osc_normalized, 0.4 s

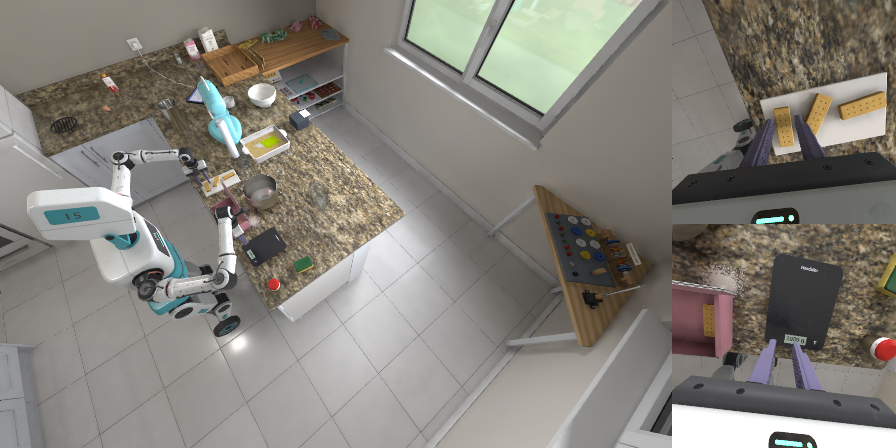R 461 -162 127, 1 -7 -100, 0 -100 7, 30. L 459 413 43, 0 0 -100, 99 -16 0, 39. Base. Camera 483 -923 1378, 30 37 -88, 79 -62 1

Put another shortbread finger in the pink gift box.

[0.000, 0.000, 0.000, 0.000, 0.000, 0.000, 0.53, -0.002, 0.010, -0.104, 0.000, 0.000, 0.000, 0.38, 0.000, 0.000, 0.000]
